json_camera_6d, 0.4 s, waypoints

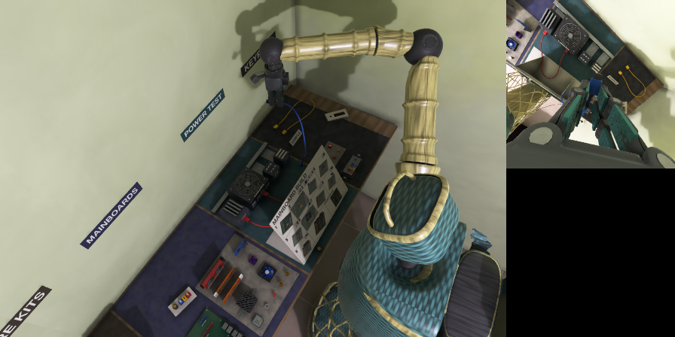R 90 -263 1352, 12 52 84, 18 -85 50, 16. Base. Camera 1513, -11 -52 -85
{"arm": {"position": [0.090, -0.263, 1.352], "rotation": [-0.976, -0.094, 0.196, 0.182, -0.847, 0.500], "gripper": 0.016}, "base": [0.000, 0.000, 0.000]}

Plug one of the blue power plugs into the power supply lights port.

{"arm": {"position": [0.095, -0.151, 1.439], "rotation": [-0.938, -0.217, 0.269, 0.325, -0.822, 0.469], "gripper": 0.000}, "base": [0.000, 0.000, 0.000]}
